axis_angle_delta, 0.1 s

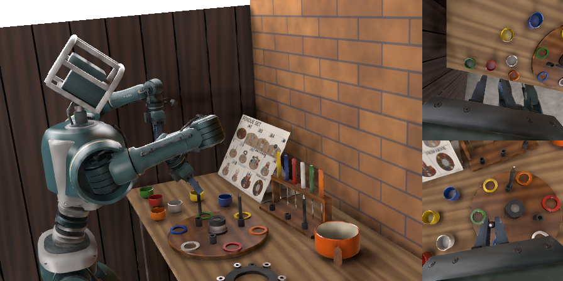R 390 22 156, 50 0 -87, 1 -100 1, 11. L 341 334 274, 0 0 -100, 0 -100 0, 26. Base. Camera -104 -1618 803, 31 91 -27, 94 -34 -8

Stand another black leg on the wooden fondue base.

right position: -0.1 0.1 -0.2; rotation: 0.83 -0.24 0.50 0.1; gripper: 0.0
left position: 0.0 0.0 0.0
